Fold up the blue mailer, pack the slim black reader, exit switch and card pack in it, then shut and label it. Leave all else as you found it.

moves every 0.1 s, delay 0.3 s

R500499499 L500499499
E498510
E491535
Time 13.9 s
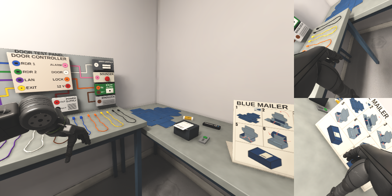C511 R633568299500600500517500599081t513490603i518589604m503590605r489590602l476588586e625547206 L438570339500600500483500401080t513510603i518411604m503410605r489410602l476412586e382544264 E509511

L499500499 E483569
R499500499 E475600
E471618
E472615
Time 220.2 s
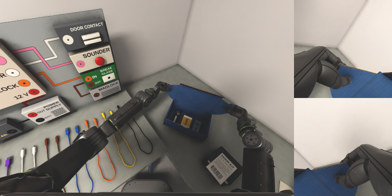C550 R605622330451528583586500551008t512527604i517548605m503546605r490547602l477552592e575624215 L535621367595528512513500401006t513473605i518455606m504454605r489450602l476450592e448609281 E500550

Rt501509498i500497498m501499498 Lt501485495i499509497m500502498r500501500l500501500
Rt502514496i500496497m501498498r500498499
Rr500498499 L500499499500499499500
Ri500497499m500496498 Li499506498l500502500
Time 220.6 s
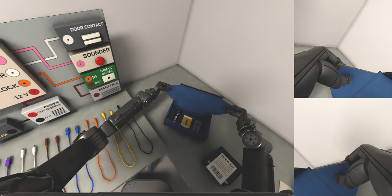C550 R605622330451528583586500551004t512526604i517543605m503543605r490549602l477552592e575624215 L535622366595528512513500401002t513471604i518457605m504455604r489450602l477450592e448609281 E500550

Rt501510497i499496499m500495498 Lm500501500r500501500
hold
Ri499495498l501499500
Rt501511497m500495498
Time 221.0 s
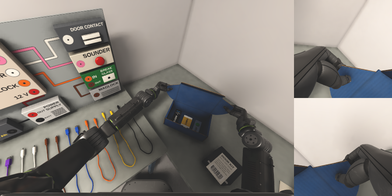C550 R605622331451528583586500551000t513530603i518542604m504543605r490547601l477552591e575624215 L536621366595528512513500401001t513471604i518457606m504456604r489451602l476451592e448610281 E500550

Le496496505
Rl500499500 Le491491510
Le488487514
Le487485515
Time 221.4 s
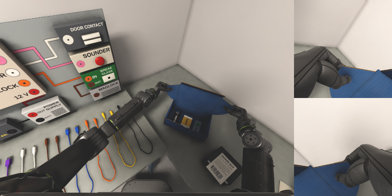C550 R605622331451528583586500551000t512530604i517542604m503543605r490547601l477552592e575624215 L536621366595527512513500401001t513471604i517458606m504456604r489452602l476451592e448609281 E500550

L499500499500500500500e488484515
R499499499 Le490484514
Le491484513
Le493484513
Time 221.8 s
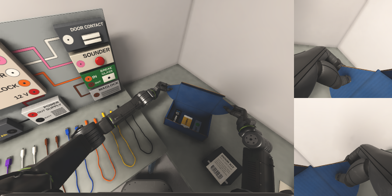C550 R605621331451528583586500551000t512530604i517542604m503543605r490547601l477552592e575624215 L536621366595528512513500401001t513471604i517458606m504456604r489452602l476451592e443605286 E500550

Re510496496 Le494486511
Re530486487
R500499499e546476482 Lr500501500l500502500
Re553470482
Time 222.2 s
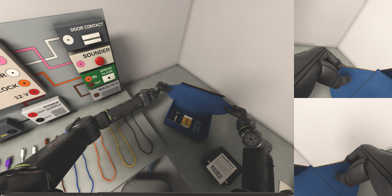C550 R605622331451528583586500551000t512530604i517542604m503543605r490547601l477552592e576624215 L536621366595528512513500401001t513471604i517458606m504456604r489452602l476451592e441600290 E500550

Re549468487
Re543470491
Re537472495 Lt500486495l500503499
Re532474498
